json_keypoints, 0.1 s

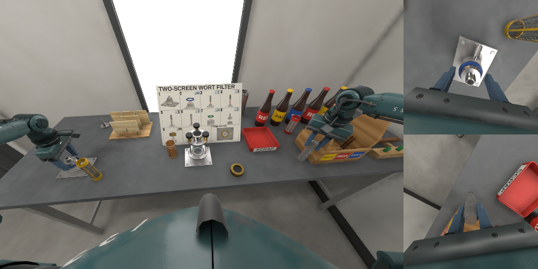R 488 -421 142, 0 0 -100, 57 82 0, 27. L 418 595 59, -2 6 -100, -97 -25 0, 68. Base. Head 3 45. Camera 111 4 552, 71 4 -70, 5 -100 0
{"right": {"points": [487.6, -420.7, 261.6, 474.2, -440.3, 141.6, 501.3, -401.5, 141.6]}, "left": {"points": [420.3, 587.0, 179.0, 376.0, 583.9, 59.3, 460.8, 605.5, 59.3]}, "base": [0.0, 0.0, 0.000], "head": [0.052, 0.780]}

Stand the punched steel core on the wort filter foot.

{"right": {"points": [498.5, -380.1, 292.6, 487.1, -397.0, 172.6, 510.1, -363.6, 172.6]}, "left": {"points": [420.2, 586.6, 214.3, 377.1, 579.4, 94.2, 461.9, 600.9, 94.4]}}
